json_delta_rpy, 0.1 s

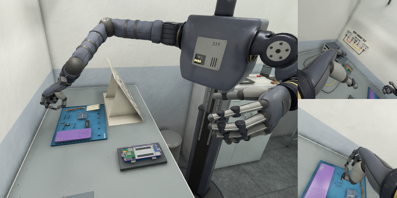R 577 -451 138, 0 0 -100, 75 -66 0, 9, tips 18 30 107, 18 63 108, 6 44 68, -10 41 60, -21 40 54. L 471 201 385, 35 -88 -32, -93 -37 -1, 96, tips 15 12 123, 21 -106 124, 4 -106 125, -13 -107 122, -28 -104 102. Base. Camera 805 311 555, -67 -60 -45, -69 73 5

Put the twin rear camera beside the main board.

{"right": {"position": {"x": 4.3, "y": 24.8, "z": 0.8}, "rotation": {"roll": 0.2, "pitch": -0.1, "yaw": 0.4}, "grip": 0.05}}
